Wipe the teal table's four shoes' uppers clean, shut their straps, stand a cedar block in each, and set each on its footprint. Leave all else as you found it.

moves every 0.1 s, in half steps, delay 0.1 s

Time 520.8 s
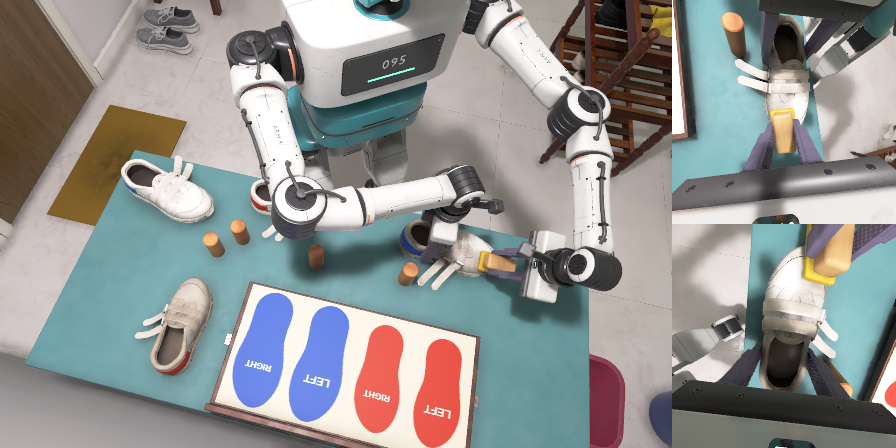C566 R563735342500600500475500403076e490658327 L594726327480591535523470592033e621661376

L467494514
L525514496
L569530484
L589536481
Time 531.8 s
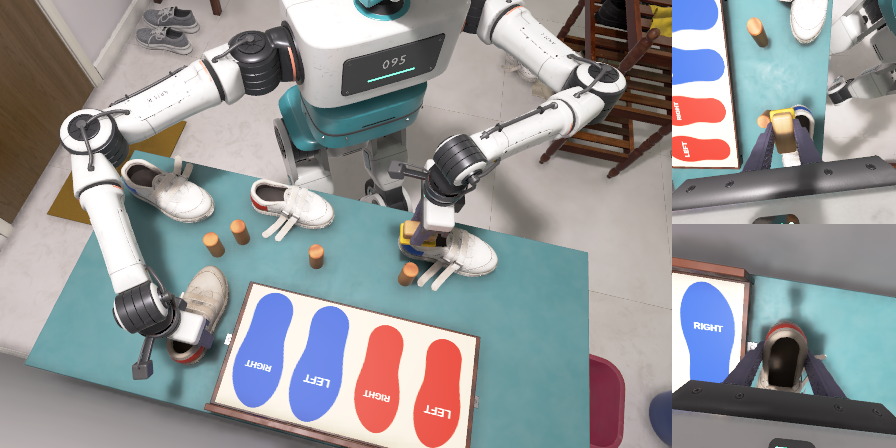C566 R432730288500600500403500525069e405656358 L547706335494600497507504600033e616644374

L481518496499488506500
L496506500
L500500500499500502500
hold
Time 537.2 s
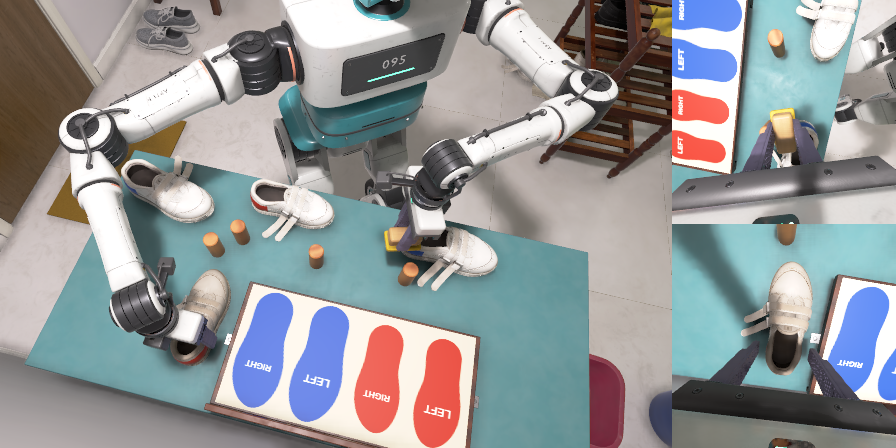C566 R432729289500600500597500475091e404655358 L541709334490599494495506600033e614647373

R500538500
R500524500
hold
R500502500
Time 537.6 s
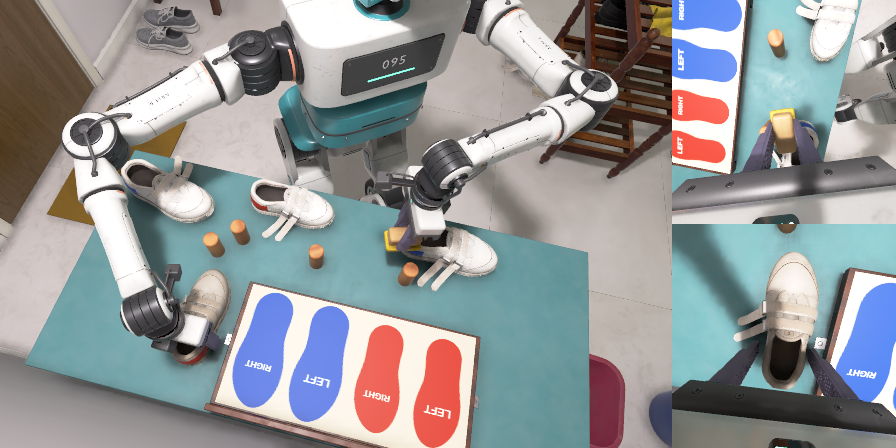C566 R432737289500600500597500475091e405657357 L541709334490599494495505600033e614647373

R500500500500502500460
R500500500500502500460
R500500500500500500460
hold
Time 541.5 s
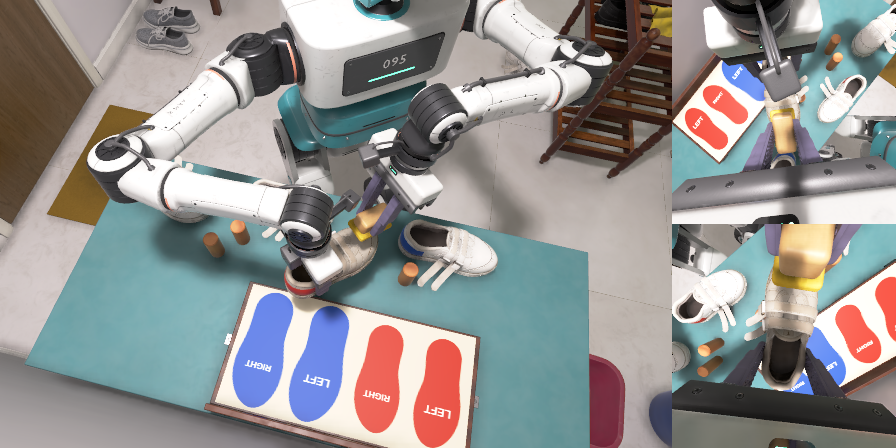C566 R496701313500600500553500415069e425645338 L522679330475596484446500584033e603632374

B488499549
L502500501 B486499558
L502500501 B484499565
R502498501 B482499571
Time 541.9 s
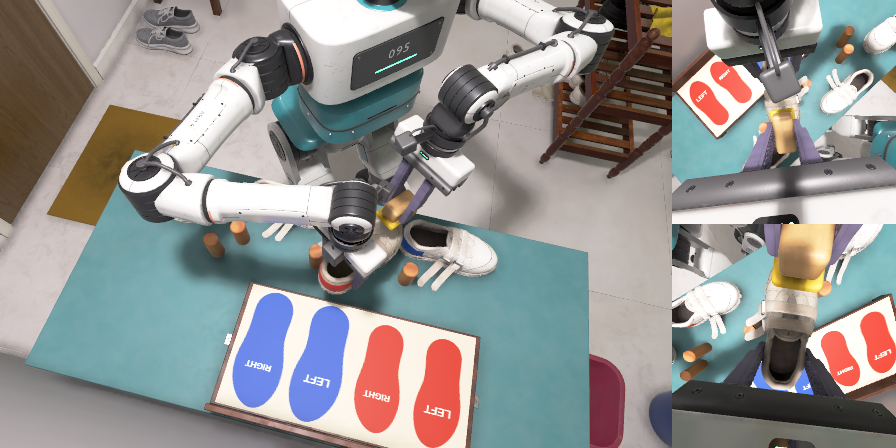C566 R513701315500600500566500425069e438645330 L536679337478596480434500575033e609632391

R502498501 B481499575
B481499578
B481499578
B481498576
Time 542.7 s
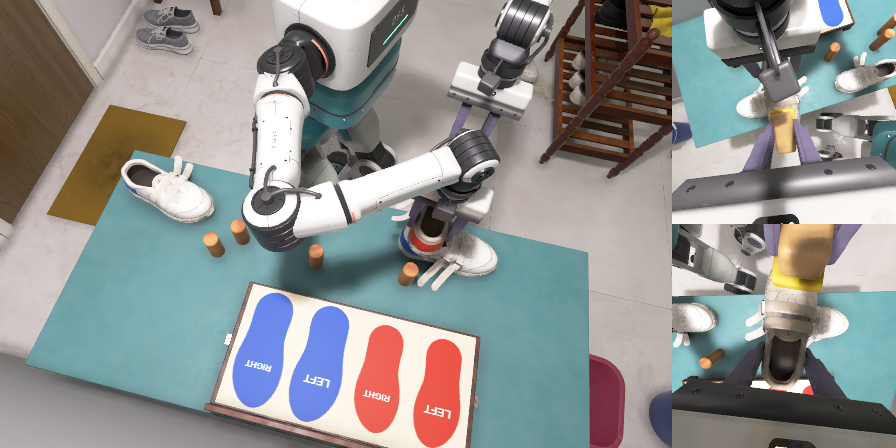C566 R557701337500600500592500461069e483645317 L569679366489596473408500539033e610632447

B489500545
B492500535
L500500500 B494500524
R498500499 B497500512
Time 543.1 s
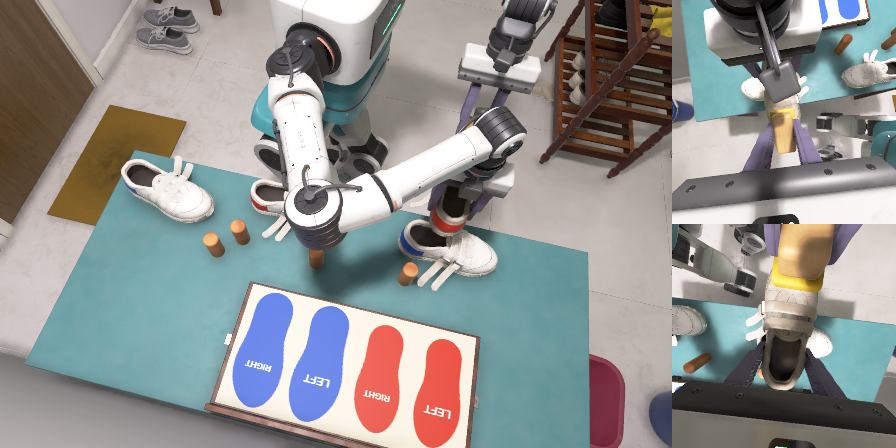C566 R567700346500600500596500472069e498645318 L575679376492595471404500528033e605632464

R497500498 L497500498 B502500503
B511500499
B522500499
B534500500
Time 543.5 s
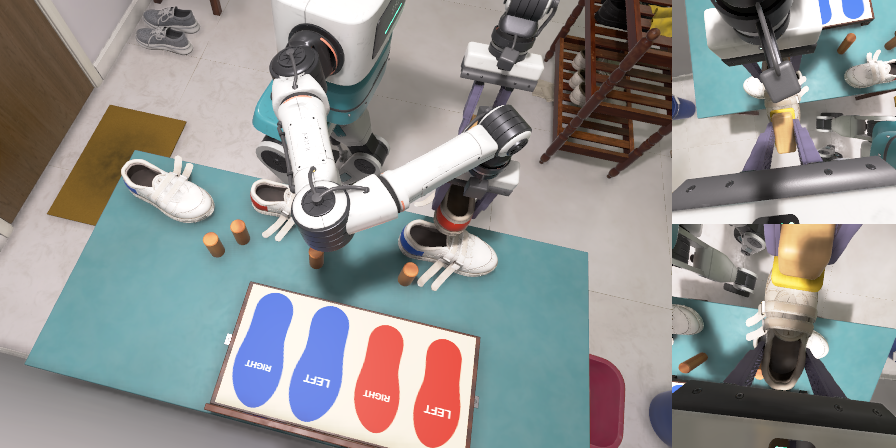C566 R570700346500600500597500474069e501645317 L577679377493596471403501526033e606632465

R503500499 B543500500
B551500500
B557500500
B562500500
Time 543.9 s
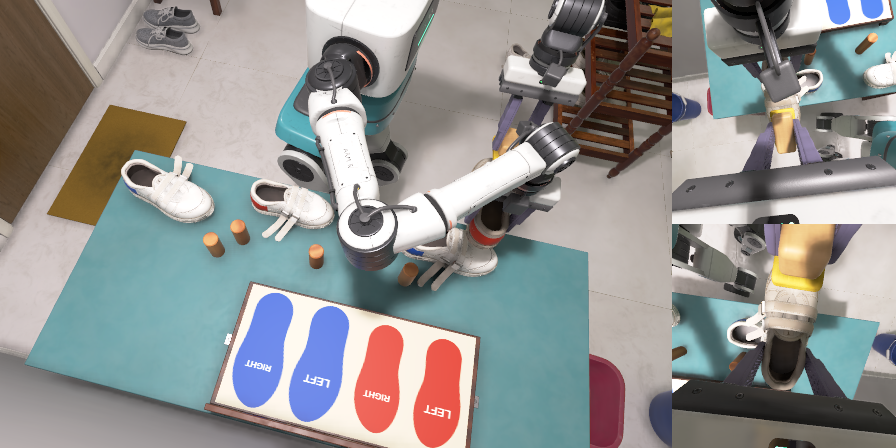C566 R588701338500600500597500474069e517645309 L595679368493596471403500526033e622632458

B566500500
B567500500
B566500500
B563500500
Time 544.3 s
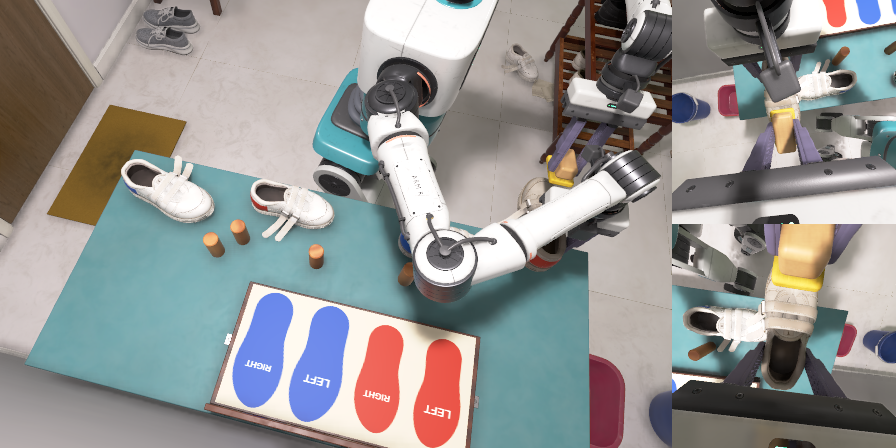C566 R614701325500600500597500474069e543645297 L622679356492596472403500526033e647632446

B558500500
B552500500
B544500500
B535500500
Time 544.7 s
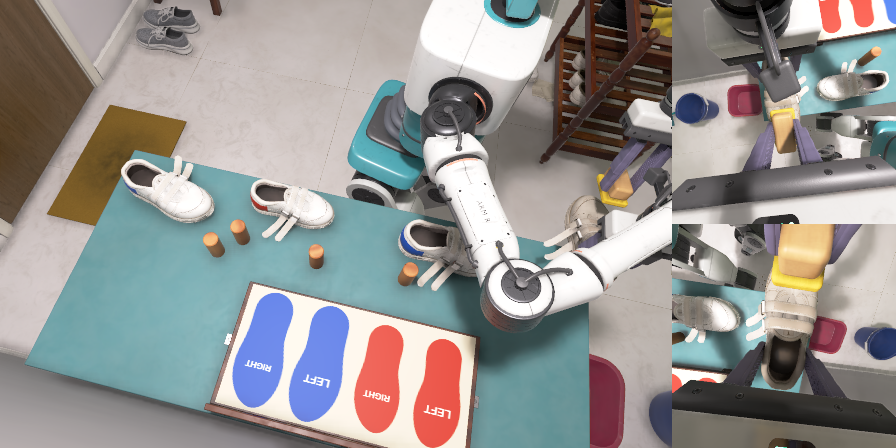C566 R637701315500600500597500474069e566645286 L644679345492596472403500526033e671632435

B525500500
B515500500
B505500497
B500500485
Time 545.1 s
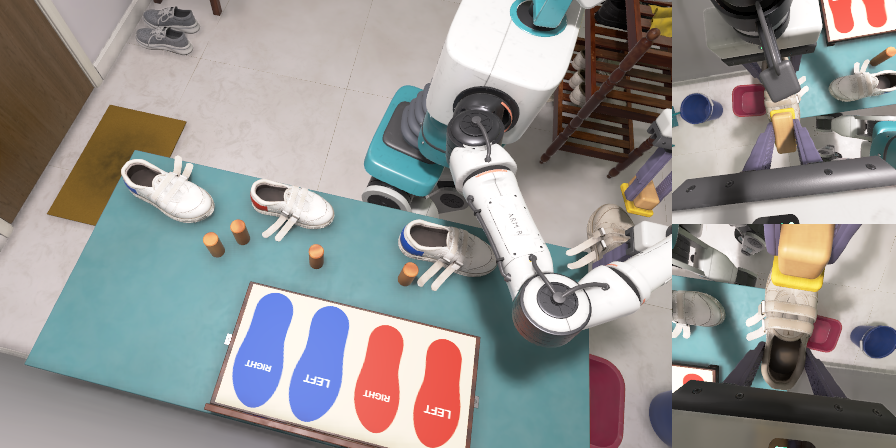C566 R645701310500600500597500474069e577645281 L653680341492596472403500526033e682632430

B499500468
R498498499 B500500452
L499500497 B500500442
R498498499 B500500439
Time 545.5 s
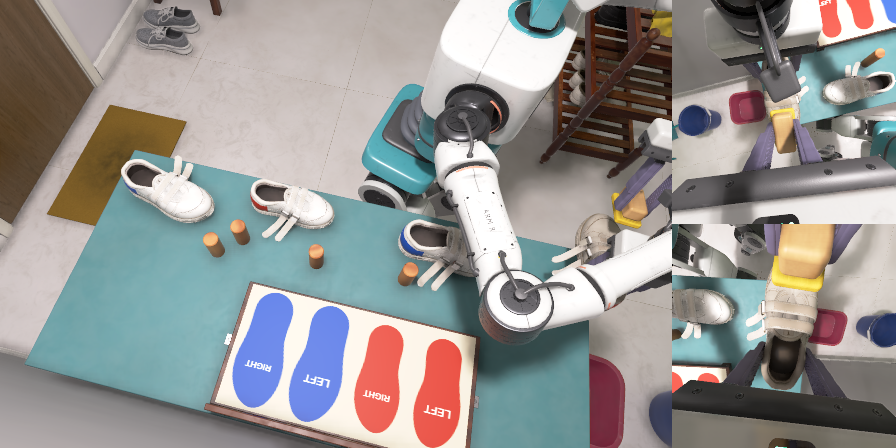C566 R635701306500600500594500466069e565645282 L646679336490596472406500534033e682632421

B500500445
B501500458
B501500476
hold
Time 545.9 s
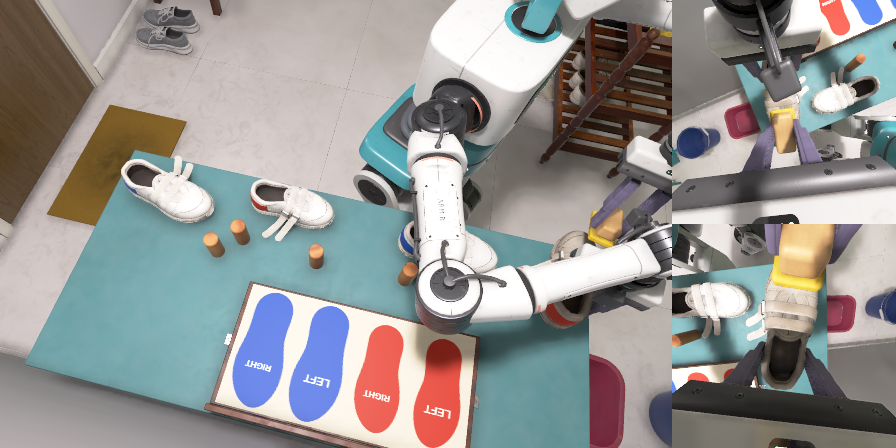C566 R615701297500600500587500450069e543645286 L630679325486596475413500550033e681632404

R503498502 L503500502
hold
hold
hold
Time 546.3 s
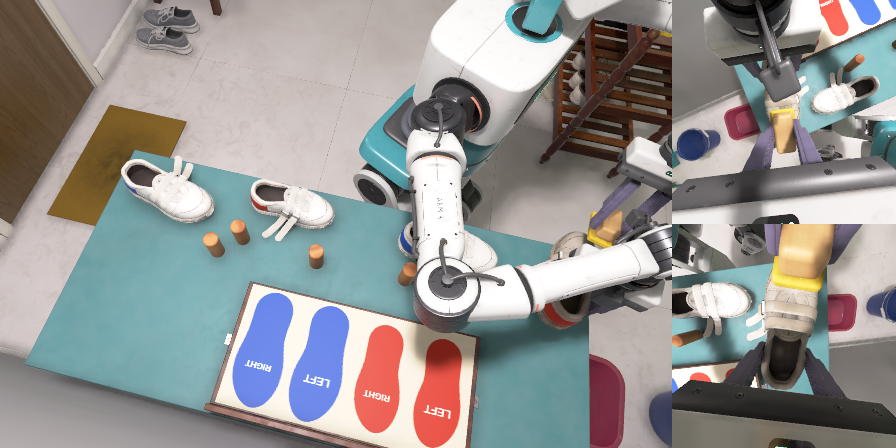C566 R615700298500600500587500450069e542645287 L631679325485596474413500550033e681632403

R502518501 L497528501496500495500
R504540500 L495556502494500490500
R507562499 L494566503493500487500
R507578499501498498500 L494564503493500487500
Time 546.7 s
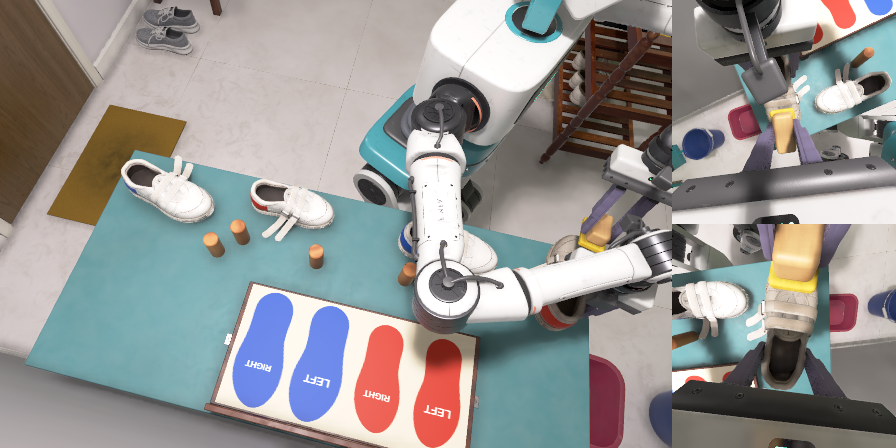C566 R616707297500600500586500450069e542647287 L630687325490595472414506550033e682634403

R503586502 L494564503492500489500
R502586501 L494564503494500490500e498512495
R502586501 L494564503494498490500
R500582500 L492564502493498487500
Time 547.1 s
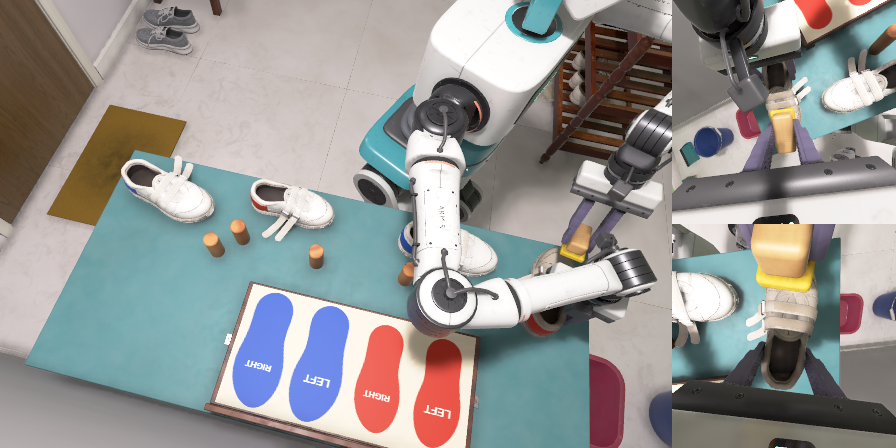C566 R617725297500600500587500451069e542653286 L628701326499594467414516549033e682638402

R499560502e504514500 L492564502493500487500
R499534502 L494564503492500489500
R500512500500500500500 L495562504492500489500
L493560501494500490500
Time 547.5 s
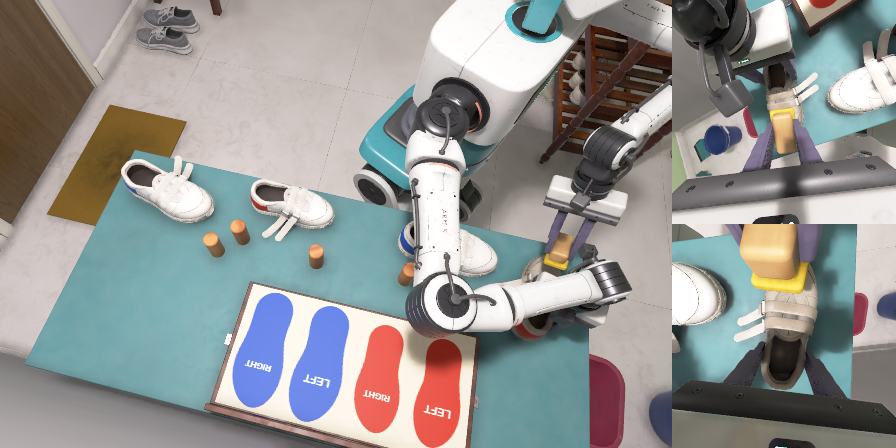C566 R617737298500600500587500451069e543657286 L627714326507592462416525548033e680641399

R500500500 L485544485497500494500
L480528470
L479516463
L485512469
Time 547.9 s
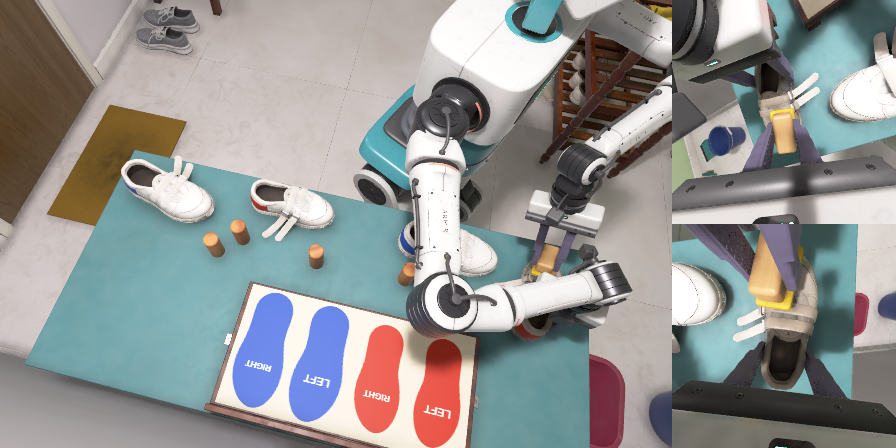C566 R617737298500600500587500451069e543657286 L624724323511591460417531547033e676646394

L506516510
L528526548e537502528
L546536574e553498544
L543534567
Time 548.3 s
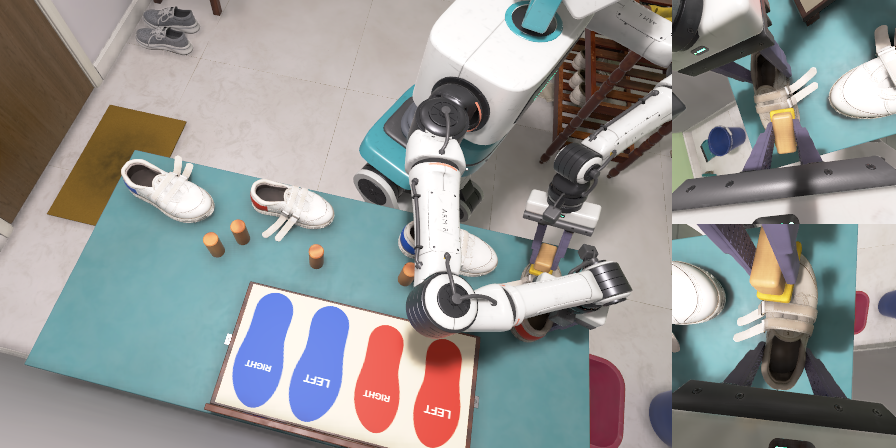C566 R616737297500600499587500450069e544657286 L625727325511591459417531547033e677647395

L513514514
L481494457
L461482426
L465484432
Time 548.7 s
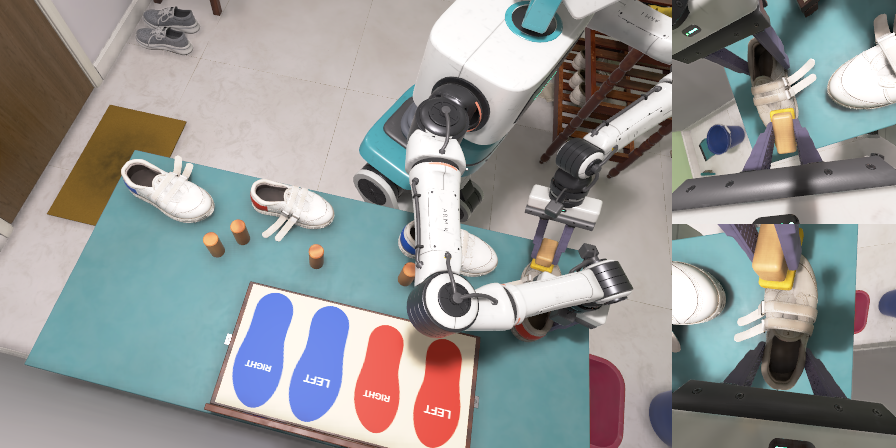C566 R616737297499600499587500450068e544657286 L626727327511591460417531547033e679647397

L491498479
L516512525e534500526
L538524558
L541532566
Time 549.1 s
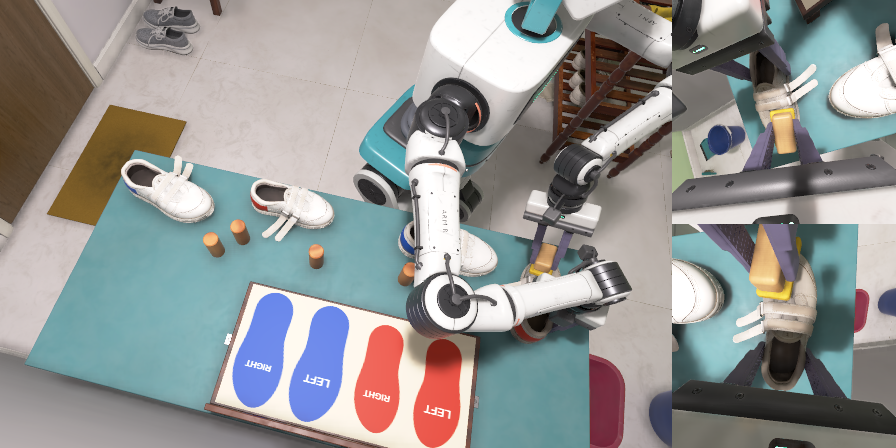C566 R616737297499600498586499450068e544657286 L626727327512591460417531547033e676647394

L511514513
L479494456
L461482426
L465484432
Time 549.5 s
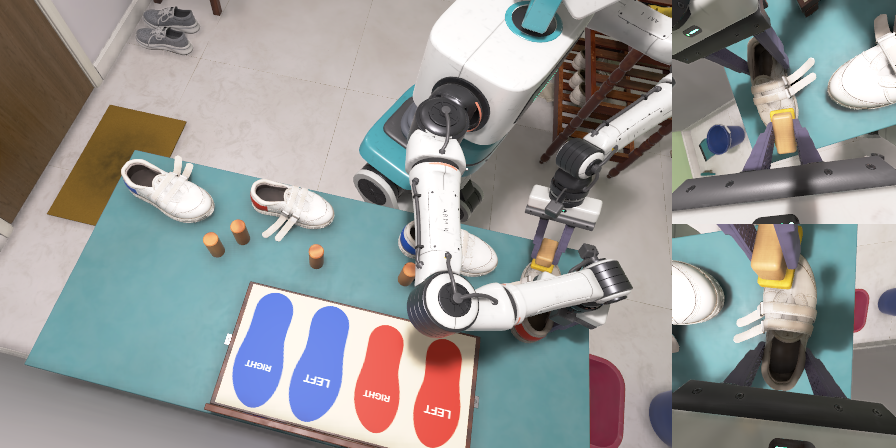C566 R617737297500600498586499450068e544657286 L626727327511591460417531547033e679647397

L494500483e487498490
L518512526e532498525
L538524558e557502546
L545532567502500505500
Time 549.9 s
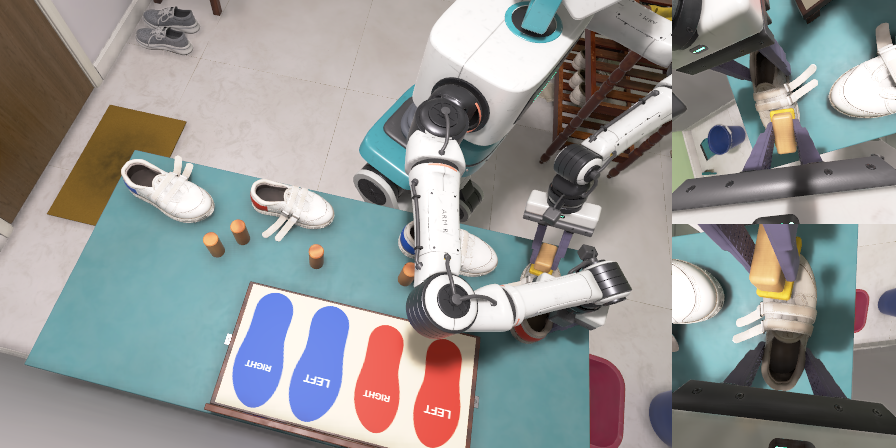C566 R616737297499600498586499450068e544657286 L626727327512591460417531547033e676646394

L529516518514500519500
L513500468524500534500
L507496463518498526500
L504504481
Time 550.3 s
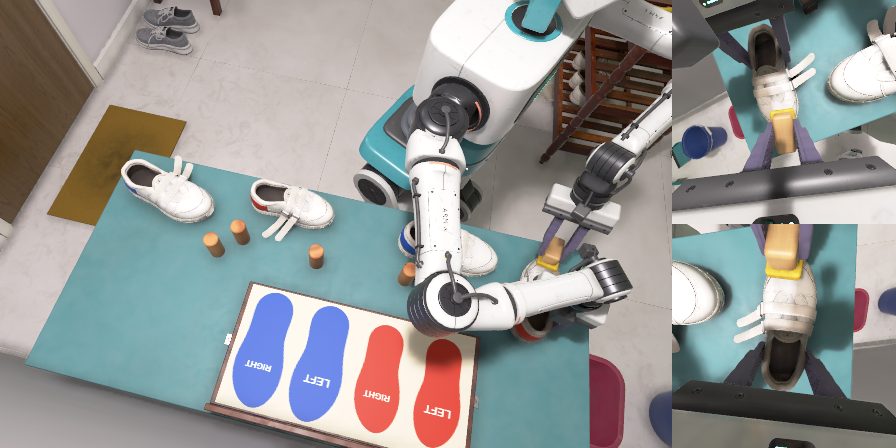C566 R616737297499600498586499449068e544657286 L631728329496595469414512549033e685649402

L501508494499500502500
hold
hold
L501502469510500519500
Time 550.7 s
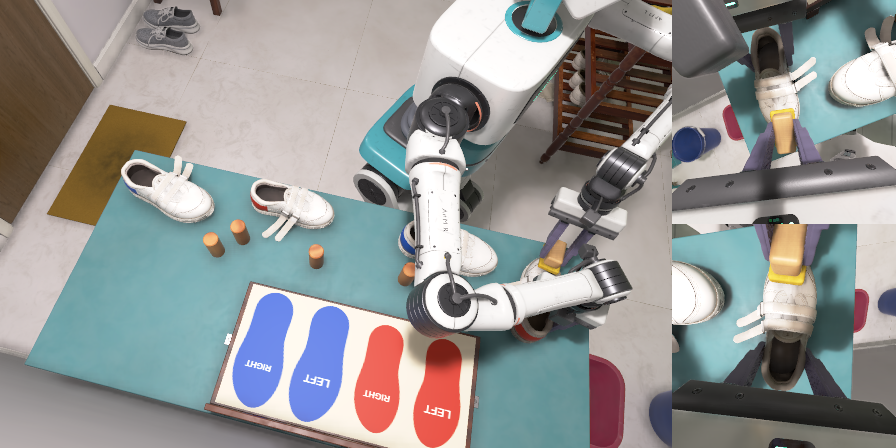C566 R616737297500600498586499449068e544657286 L631727328494595470414510549033e686650402

L502494439522500538500
L500494434526500544500
L497494439520498541500
L502498464509498533500
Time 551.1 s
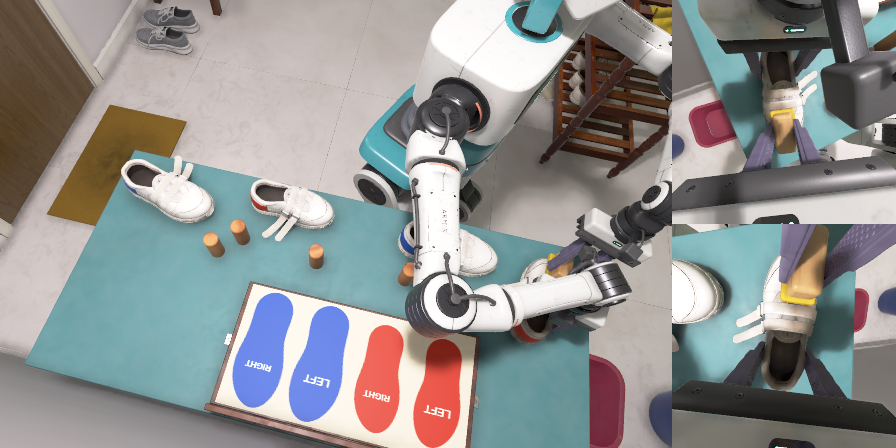C566 R616737295500600499586500448068e543657286 L632726319471595488415480548033e681657398

L516512509498498520500
L534526546e565518564
L543534575e567510569
L522522547e532508536
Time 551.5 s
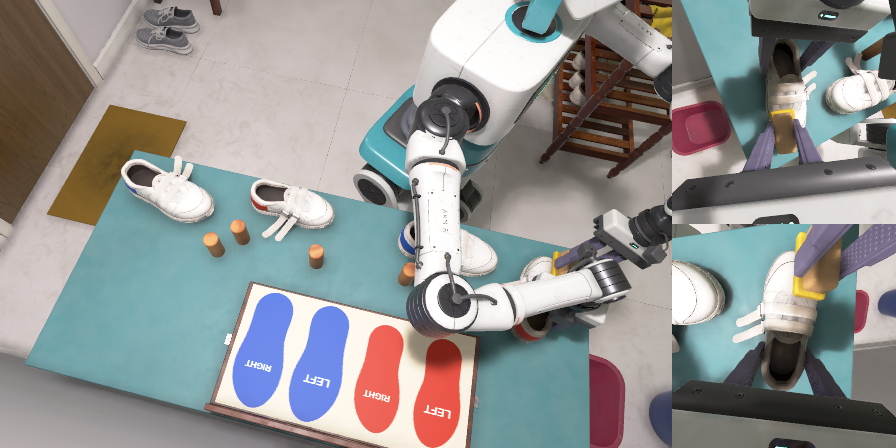C566 R617737297500600498587499451068e544657286 L638728324460591488417470547033e684663401

L485500485e483502481
L460484441e444492436
L452478423e428484428
L472488457e460494464
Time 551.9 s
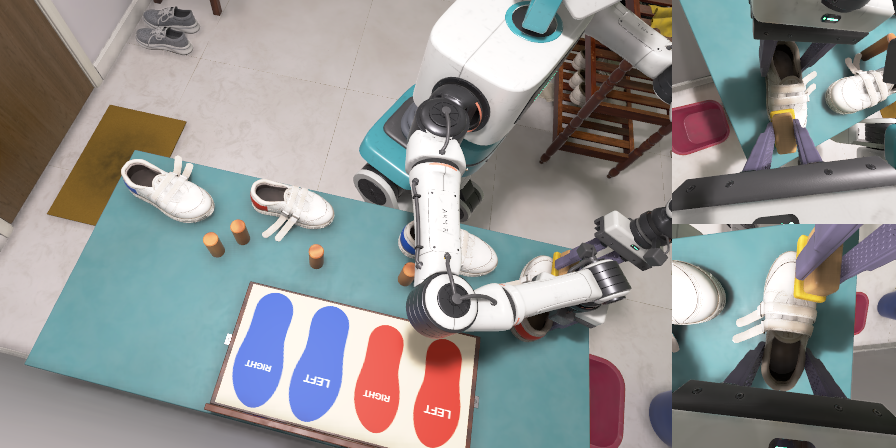C566 R616737297500600499587500451068e543657286 L635727319460591490417469547033e684662400

L498506508e518508517
L519520547e558516556
L537530573e566518571
hold
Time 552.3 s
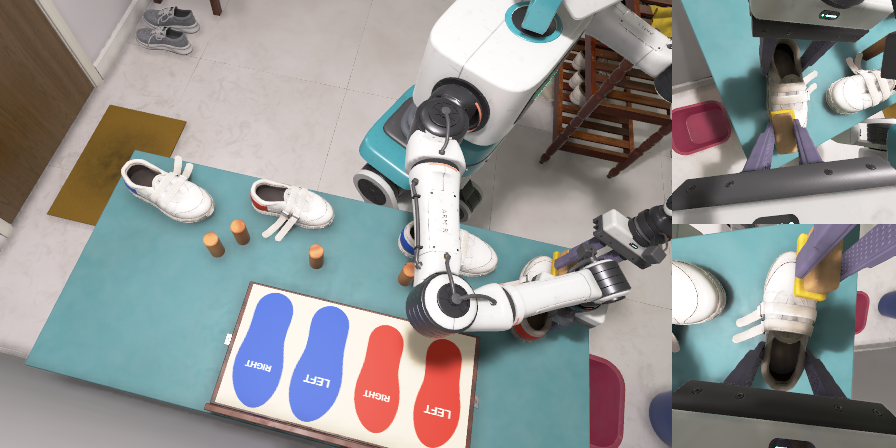C566 R616737297500600499587500451068e543657286 L637728324460591488417470547033e684662401

L487500486
L460484441
L452476423
L472488457
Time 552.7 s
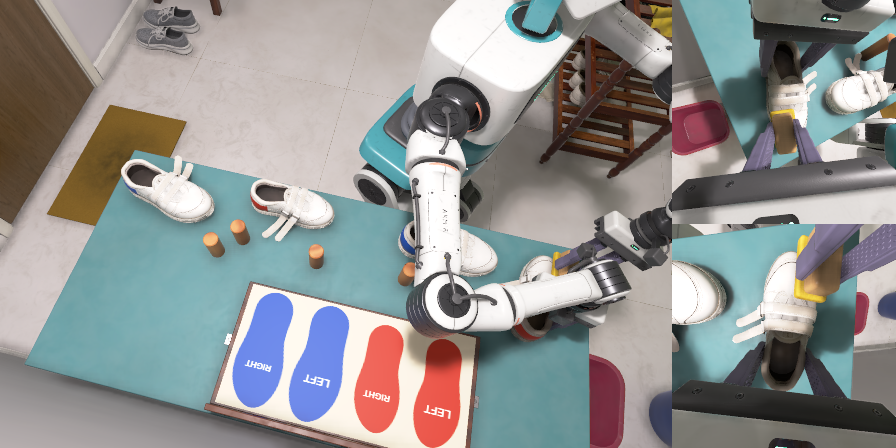C566 R616737297500600499587500451068e544657286 L635727319460591490417469547033e684663400

L498506508
L519520547e561512559
L536530575e567514572
R503500502503500499523 L533520564e547510556
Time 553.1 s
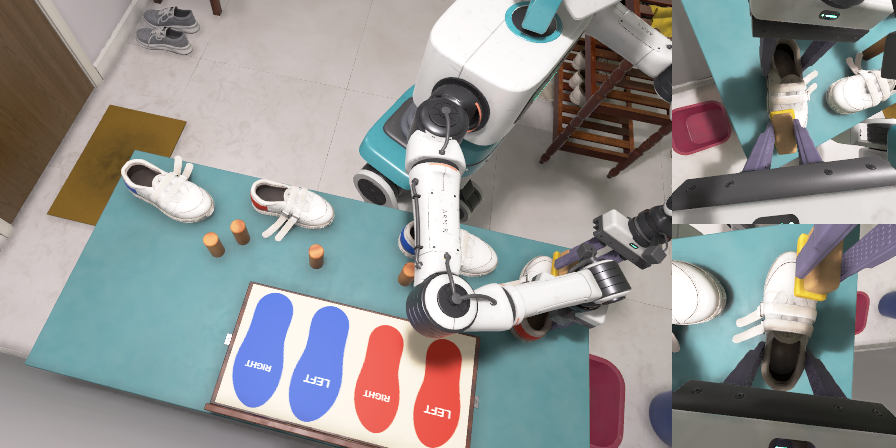C566 R616737298499600499587500451068e543657286 L637728323460591488417470547033e684662401

L514498533e520496525
L503474511
R498500499 L501454503
L500460500
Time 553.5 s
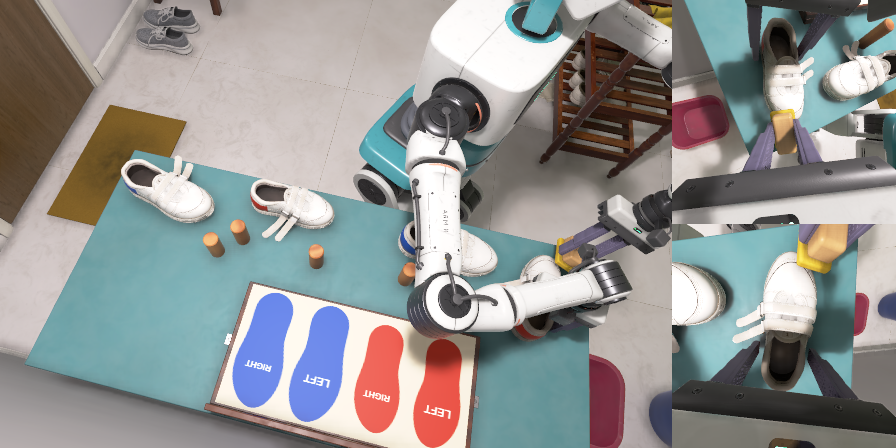C566 R617737298500600500587500451091e544657286 L640726330460591489417469547033e691662409

L500480500
hold
hold
hold
R500480500 L515498518503492499500
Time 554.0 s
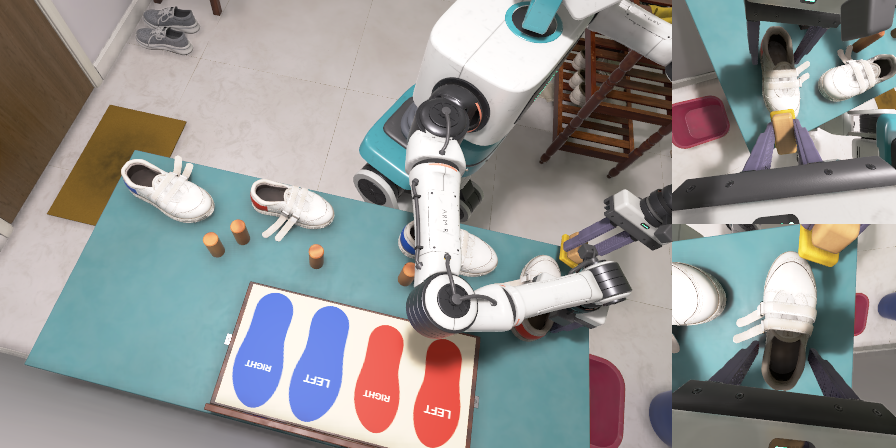C566 R617737298500600500587500451091e544657286 L640722330460591489417469547033e691660409

R500456500 L532496541508484498500
R502424501 L555492570515474494500e538474558
R498402495500500500507 L573490591518464492500
R486400472500504500500 L582486603519458490500
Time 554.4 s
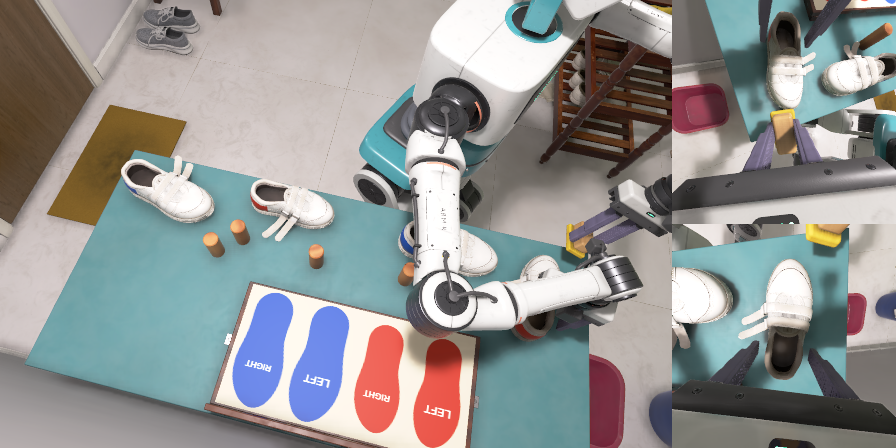C566 R617728298500600500587500451091e543654286 L647722338464593490412469535033e696657416

R471412445500508500500 L585488607519456490500
R458432419500510500500 L585488607519456490500e528470601
R452450402499512502500 L584488609519456490500e519470600
R446476392499512502500 L585486607518456489500e512474605
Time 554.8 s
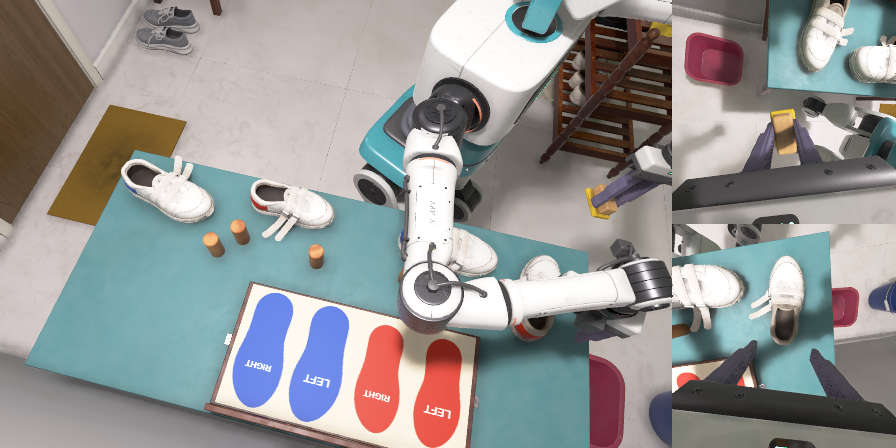C566 R611709287501600500584499447098e536649287 L665719361473596492404473501033e705651438

R444500386499514502500 L585488607516454488500e504480603
R445518389499514502500 L585488607514454487500
R452530402500512500500 L585486605514454487500
R471536438 L585488607512454486500
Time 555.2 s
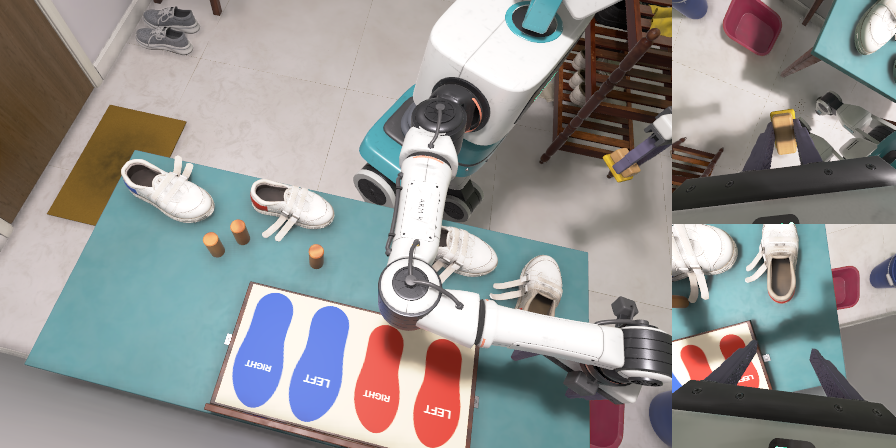C566 R599707263500600501579501438098e530650289 L683716384484599494408483466033e706647462

R487536474497502501500 L585488607510454487500
R498522495 L583488606510456487500e471500594
L577486596509458489500
L558490572506468490500
